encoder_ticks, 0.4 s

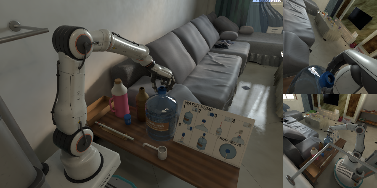R joints 5 11 107 -53 48 59, 650 -129 852, 1 0 -100, 64 -77 1, 49, tips 21 29 176, 34 99 178, 9 100 178, -14 61 79, -31 60 72. Torso joints 342. Camera -211 -470 1415, 73 42 -54, 47 -88 -5
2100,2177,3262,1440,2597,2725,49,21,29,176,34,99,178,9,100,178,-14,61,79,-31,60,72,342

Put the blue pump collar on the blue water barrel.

2040,2314,3077,1312,3014,2955,34,25,52,172,32,89,176,9,89,174,-14,60,79,-31,60,72,342
